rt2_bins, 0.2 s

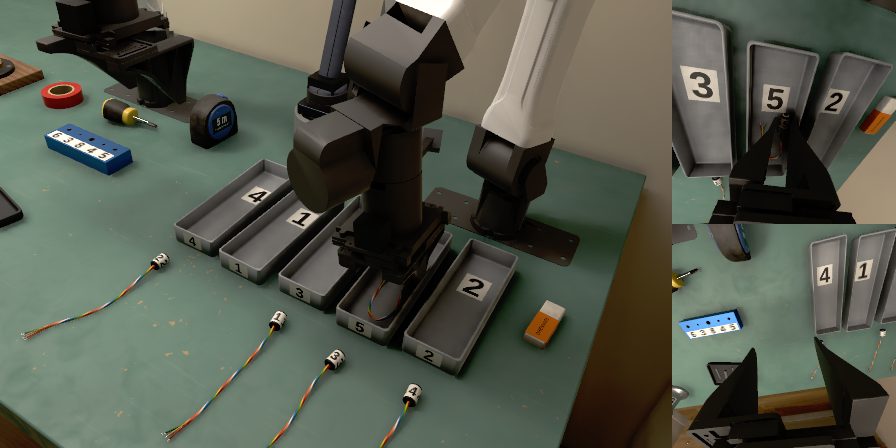R 247 -87 153, 3 3 -100, -2 100 3, 75. L 223 253 24, 1 15 -99, 1 99 15, 19. Camera 672 405 450, -68 -38 -62, -52 85 4

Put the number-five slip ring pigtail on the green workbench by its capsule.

0 128 128 128 128 128 128 0 128 128 124 128 128 128 189
